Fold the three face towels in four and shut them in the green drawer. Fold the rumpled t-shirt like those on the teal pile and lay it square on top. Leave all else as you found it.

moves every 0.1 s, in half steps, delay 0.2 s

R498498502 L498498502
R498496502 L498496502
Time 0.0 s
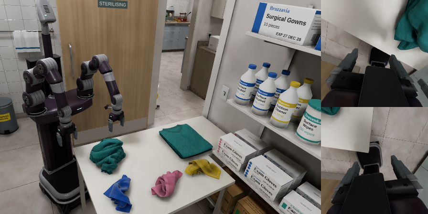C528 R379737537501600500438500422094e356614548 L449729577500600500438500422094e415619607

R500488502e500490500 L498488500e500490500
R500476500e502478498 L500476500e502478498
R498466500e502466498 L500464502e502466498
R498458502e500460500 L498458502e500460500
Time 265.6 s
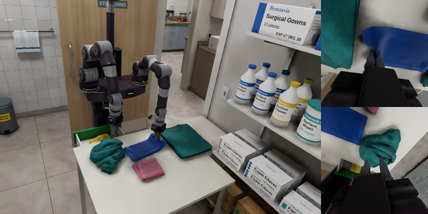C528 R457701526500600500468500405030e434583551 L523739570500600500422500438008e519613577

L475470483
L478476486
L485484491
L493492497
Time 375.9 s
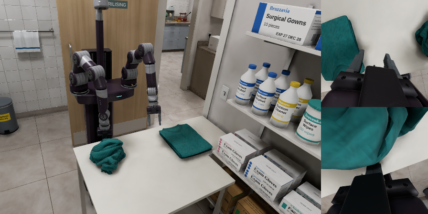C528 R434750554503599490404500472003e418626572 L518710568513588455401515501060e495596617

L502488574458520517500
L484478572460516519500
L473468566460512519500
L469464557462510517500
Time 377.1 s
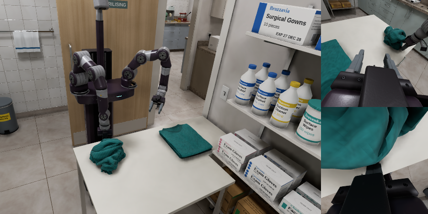C528 R434750554503599490404500472003e418626572 L513699596478542412403500524060e518606649

R500490498500498500500
R502476498502498500500
R505462497504496501500
R505454497506494501500
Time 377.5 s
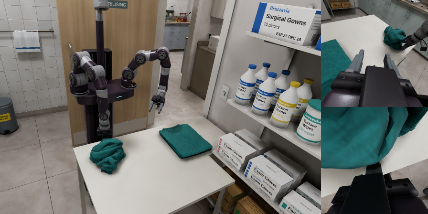C528 R435749554503599490404500471003e419624571 L513699596478542412403500524060e518606649

R507448497506494501500
R507448495504494501500
R507448495504494503500
R507446495504494503500
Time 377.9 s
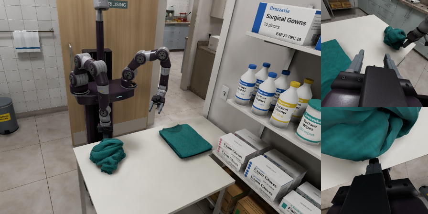C528 R436740553503600493405500468003e422615567 L513699596478542412403500524060e518606649

R511442494502494500500
R514438490496494497500
R521430486491492494500
R526426482489490494500
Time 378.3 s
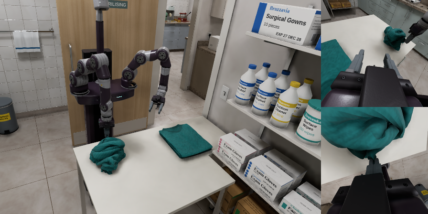C528 R438728551502600495407500464003e424603565 L513699596478542412403500524060e518606649

R532422480489492496500
R537420476489492496500
R539416475489492494500
R539416475489492494500
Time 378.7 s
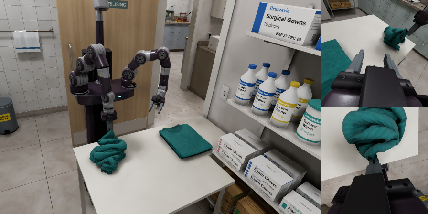C528 R444712548506599488409500459003e418592573 L513699596478542412403500524060e518606649

R537414474489492494500
R537414474487492493500
R535414474487492493500
R531414473487492493500
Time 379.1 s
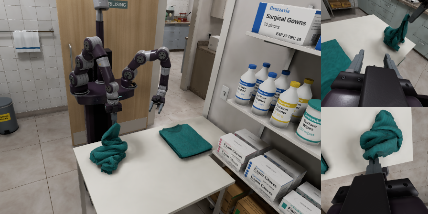C528 R454691542512597479412501452003e410583582 L513699596478542412403500524060e518606649

R530412473484492489500
R527416475480492486500
R527414475478492486500
R529414475478494486500
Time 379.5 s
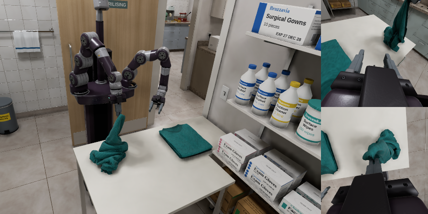C528 R462672536520593469415501447003e403579588 L513699596478542412403500524060e518606649

R529412475479494484500
R527412475479494484500
R523410474479492484500
R521410475479492484500
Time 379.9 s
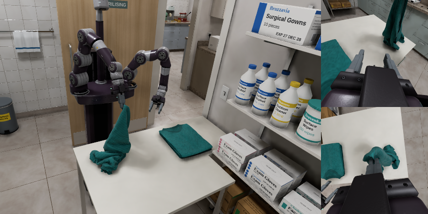C528 R469654530531584456418501443003e398576592 L513699596478542412403500524060e518606649

R519410477479494484500
R518408479479494484500
R515406483479494484500
R511404484477494483500e481486513
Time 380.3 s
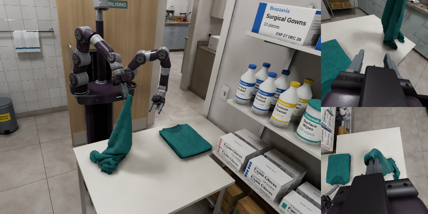C528 R473637525542574447420501439003e395575595 L513699596478542412403500524060e518606649

R509408485479494484500
R507406485479494482500
R507404487479496482500
R506402489479496482500
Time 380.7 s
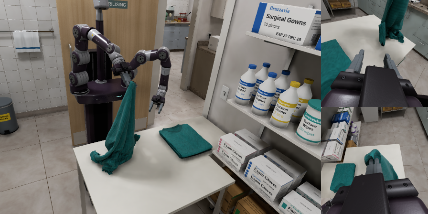C528 R477614521553557438424500436003e390572598 L513699596478542412403500524060e519606649

R504402491479494482500
R504404491479494482500
R501420492485496485500
R501444494488498490500
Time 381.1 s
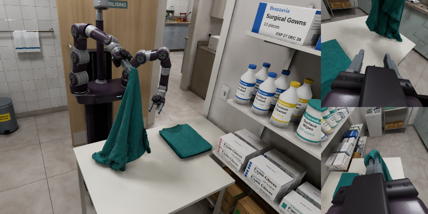C528 R479596519561542433426500433003e388572599 L513699596478542412403500524060e518606649

R500470498493498495500
R498488500
hold
hold
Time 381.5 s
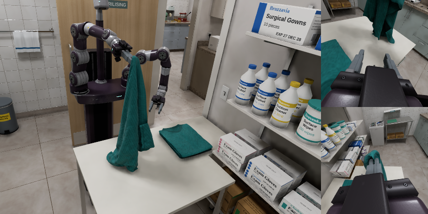C528 R480584518565531431427500432003e387572600 L513699596478542412403500524060e518606649

hold
hold
R495498503
R493498503
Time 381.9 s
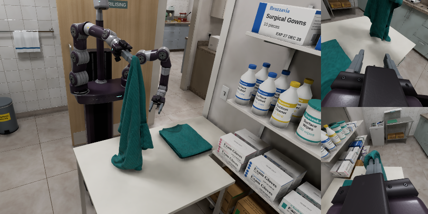C528 R480583518565531431427500432003e387572599 L513699596478542412403500524060e518606649

hold
hold
hold
hold
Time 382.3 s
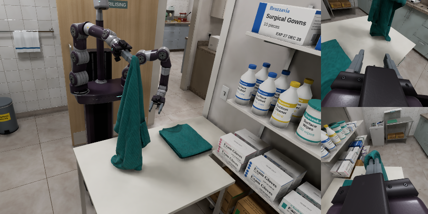C528 R479583518565531431427500432003e387572600 L513699596478542412403500524060e518606649

R496498501498500498500
hold
hold
hold
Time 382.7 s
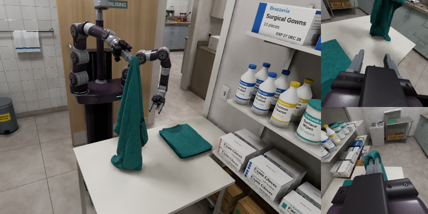C528 R479584518565531431427500432003e387572600 L513699596478542412403500524060e518606649

hold
hold
hold
hold
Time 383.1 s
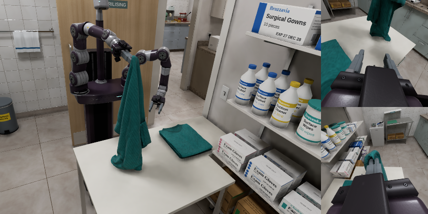C528 R479584518565530430427500432003e387572600 L513699596478542412403500524060e518606649

hold
hold
hold
hold
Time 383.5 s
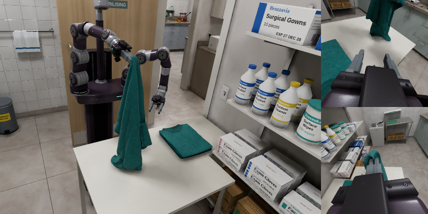C528 R479584518565530430427500432003e387572600 L513699596478542412403500524060e518606649

hold
hold
hold
hold
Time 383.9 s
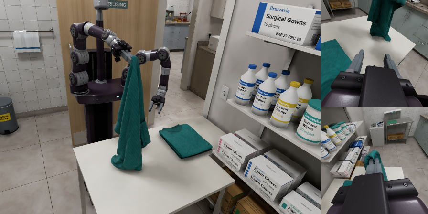C528 R479584518565530430427500432003e387572600 L513699596478542412403500524060e518606649

hold
hold
hold
hold
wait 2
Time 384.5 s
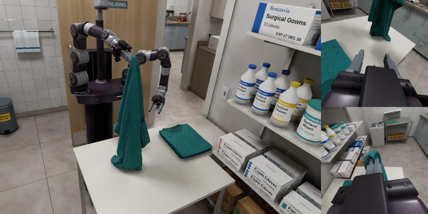C528 R479584518565530430427500432003e387572600 L513699596478542412403500524060e518606649

hold
hold
hold
hold
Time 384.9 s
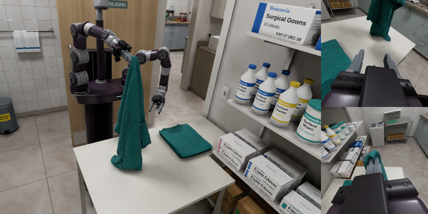C528 R479584518565530430427500432003e387572600 L513699596478542412403500524060e518606649

L500488492498504500534
L501474482498508502500
L505462474496514501500
R496498501 L506454469494518501500
L507452465493518503500
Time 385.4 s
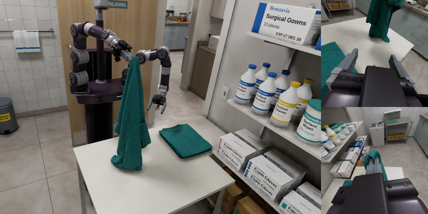C528 R479583518565530430427500432003e387572600 L514694593472541413405500530094e517603646

L509452465493520503500
L509452465493520503500
L506452467493518503500
L505460474496514501500
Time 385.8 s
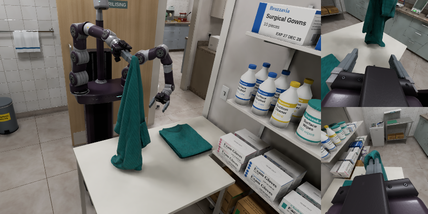C528 R479584518565530430427500432003e387572600 L516686586460537416409500542094e515601642

L503472482496510499500
L500486492
hold
hold
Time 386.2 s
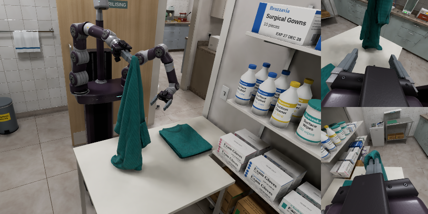C528 R479584518565530430427500432003e387572600 L517678580452534419414500551094e513599638

hold
hold
L494498499
hold
hold
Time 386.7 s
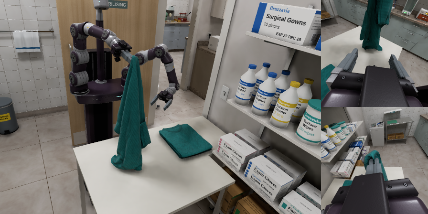C528 R479584518565530430427500432003e387572600 L517679580452534419414500551094e513599638

hold
L494496487500506500460
L490494468500510502460
L485494448500514502468
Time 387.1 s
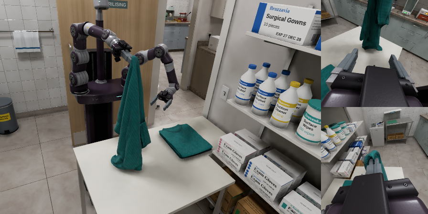C528 R479584518565530430427500432003e387572600 L517678580452534419414500551094e513599638

L484492436498518502500
L482490434498520502500
L482490434498522502500
L481490439498520502500
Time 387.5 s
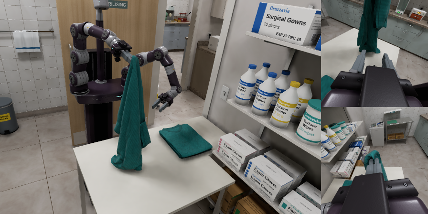C528 R479584518565530430427500432003e387572600 L514677566440533427423499563050e513603627

L476492445498520502500
L472494452498516500500
L471498460498512500500
L470498464498510500500
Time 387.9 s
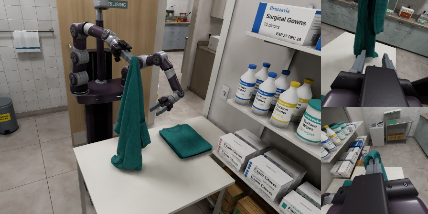C528 R479584518565530430427500432003e386572600 L510676554429532437433499574050e512608618

L467498467498508500500
L467500469500506500500
L467502469500506500500
L467500469500506500500
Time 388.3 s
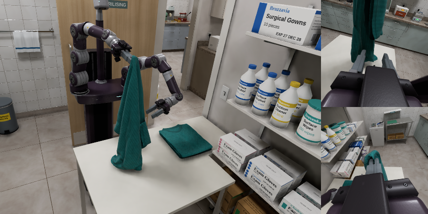C528 R479584518565530430427500432003e386572600 L504676547426531441438500578050e510609613

L468498474500506500500
L475498479500504500500
L483498485500504500500
L489498494
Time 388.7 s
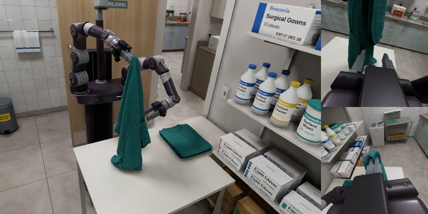C528 R479584518565530430427500432003e386572600 L497677540423531445442499581050e507611607

hold
hold
hold
hold
L497500495498502500506
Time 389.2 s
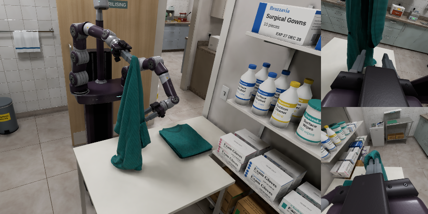C528 R479584518565530430427500432003e386572600 L496677539422531446443499582050e506612607

L494502489498506502500
L492502480498510502500
L491502474498512502500
L489502473498512502500
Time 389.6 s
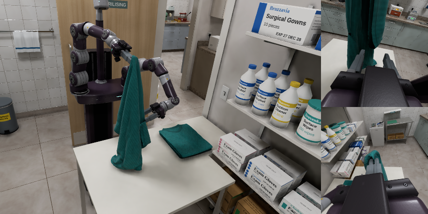C528 R479584518565530430427500432003e386572600 L495677536419530449446500584056e507615604

L488502475498512502500
L487500481498512502500
L484500487497510504500
L479502490500508502500
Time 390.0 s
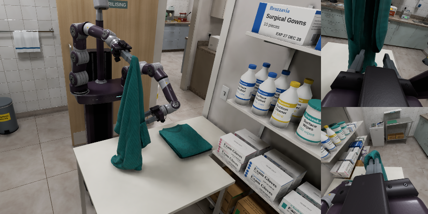C528 R479584518565530430427500432003e386572600 L493678531415529456454500589056e507621600

L479500492500506500500
L479498492500504500500
L479500494500504500500
L481500494500504500500
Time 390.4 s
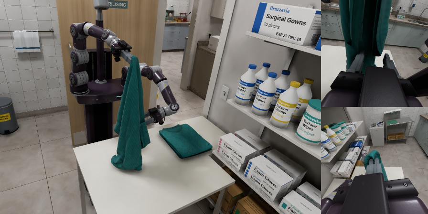C528 R479584518565530430427500432003e386572600 L489678528412527461460500592056e505625596

L481500494500506500500
L478500496498506500500
L478500496498504500500
L484498497500502500500
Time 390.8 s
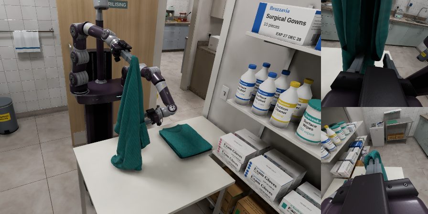C528 R479584518565530430427500432003e386572600 L485679527411527465463500593056e504626595

L488498498500502500500
L492498500500502500500
hold
L500498502
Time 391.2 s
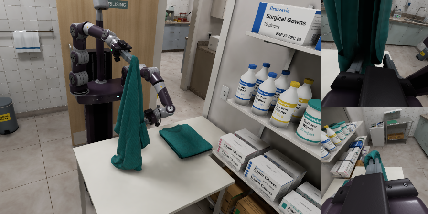C528 R479584518565530431427500432003e386572600 L482679526410527466465501594056e502627594

hold
hold
hold
hold
hold
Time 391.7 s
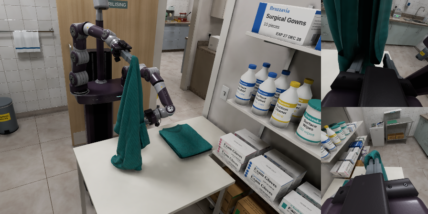C528 R479584518565530431427500432003e386572600 L483679526410527467465500594056e502627593

hold
hold
L498498502500500500460
L498498502500500500460
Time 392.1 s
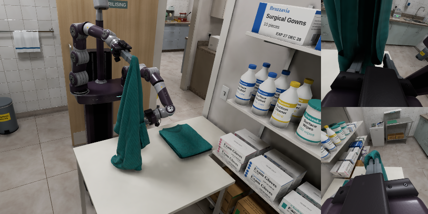C528 R479584518565530431427500432003e386572600 L483679526410527466465500594056e502627593

L498498502500500500460
L498498502500500500491
hold
hold
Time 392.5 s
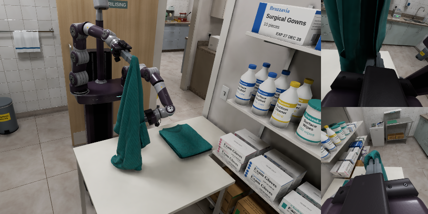C528 R479584518565530431427500432003e386572600 L483679526410527467465500594007e502627593

hold
hold
hold
hold
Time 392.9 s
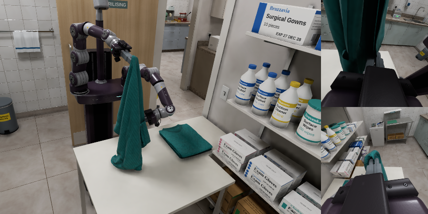C528 R479584518565530431427500432003e386572600 L482679526410527467465500594007e502627593

hold
hold
hold
hold
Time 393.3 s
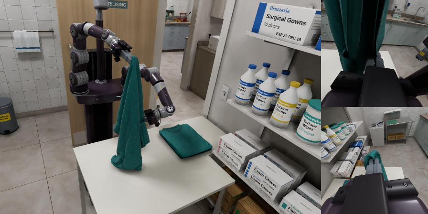C528 R479584518565530431427500432003e386572600 L482679526410527467465500594007e502627593

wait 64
L498498502500500500507
hold
hold
hold
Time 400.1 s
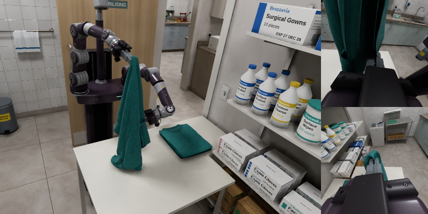C528 R479584518565530431427500432003e386572600 L482679526410527467465500594013e502627593

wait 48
L499498504500500500493
L499498504500500500493
hold
L498498502
hold
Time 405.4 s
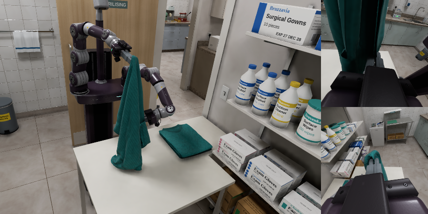C528 R479584518565530431427500432003e386572600 L483679526410527467465500594007e502627593

hold
hold
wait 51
R495498503 L506494509500496498500
R493498503500500500500 L515488517500492498500
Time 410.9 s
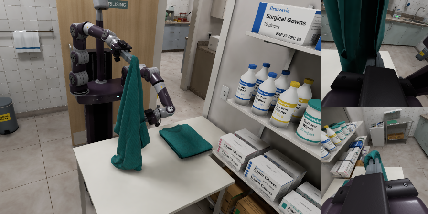C528 R479584518565530431427500432003e386572600 L483679526410527467465500594007e502627593

R493498503502500502500 L524482525501488496500
R491500502 L533478531501484496500
R491500502 L535478531503484496500
R491500502502500500500 L535478531503484494500
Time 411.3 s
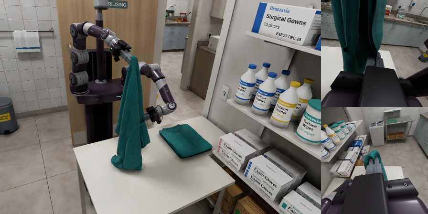C528 R478584518565532431427500432003e386572600 L487676530413529460459500591007e503622597

R490500500502500502500 L533478531503484494500
R488500500502500502500 L533474531503484496500
R488500500 L533472529501486494500
R487500502502500500500 L531472528498488489500
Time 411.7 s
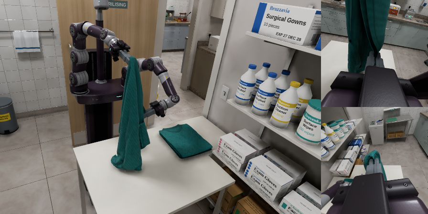C528 R476584517564534431427500432003e385572601 L496671537421533449446500584007e505610607

R486500499502498502500 L531470528493492482500
R484500499502498502500 L532466526490498478500
R482500497502500502500 L534462525487500473500
R480502496 L532460526487500473500
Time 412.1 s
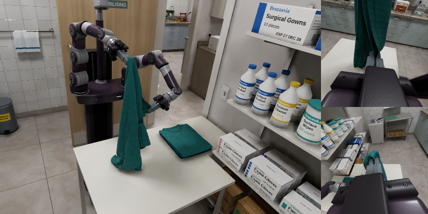C528 R474585517564536432427500431003e384571601 L504665543428539442441511580007e504602614

R478502496502500502500 L532456526487500473500
R476500496 L532454524487500473500
R476500496502500500500 L530452522487500473500
R476502496502500502500 L528450522487500473500
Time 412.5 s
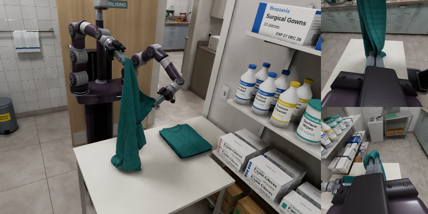C528 R470586516563537432427500431003e383571602 L510657547436546438444528578007e502596620

R476502496502500502500 L527446519487498473500
R476502496502500500500 L525444517487498473500
R476502496502500500500 L523444517487498473500
R478502496502500502500 L519442516486498475500
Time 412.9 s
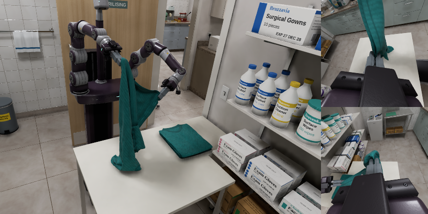C528 R465587514563539433427500431003e381571603 L518645552448552432452549573007e497587629

R478502496504500503500 L518438514490494478500
R478504496504500503500 L519432510492490478500
R478504496502500502500 L515428509493488480500
R478504498502500502500 L513424508493488482500
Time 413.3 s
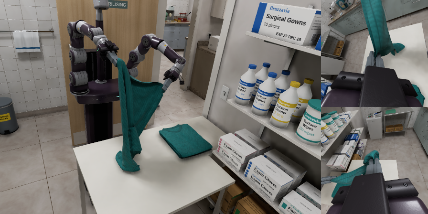C528 R462587513562542434427500431003e381571603 L522633555459554426459561567007e492583633

R478504498502500502500 L515420509492486480500
R478504498502500502500 L515418509492486480500
R478504498502500502500 L513416508492488480500
R478504498502500502500 L513416508493488480500
